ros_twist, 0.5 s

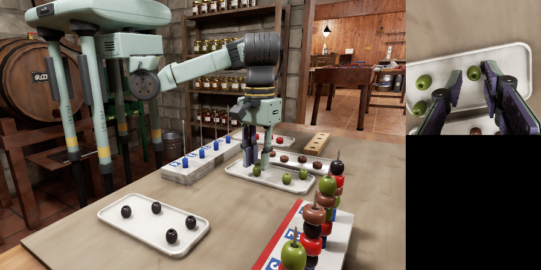R 727 -140 58, 0 0 -100, -97 25 0, 28. Base. Camera 942 -661 291, -55 78 -29, 82 57 -3

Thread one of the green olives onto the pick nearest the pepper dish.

twist: {linear: {x: 0.000, y: 0.001, z: -0.032}, angular: {x: 0.00, y: 0.00, z: 0.00}}
gripper: {position: 0.028}
cmd_vel: {linear: {x: 0.000, y: 0.000}, angular: {z: 0.000}}
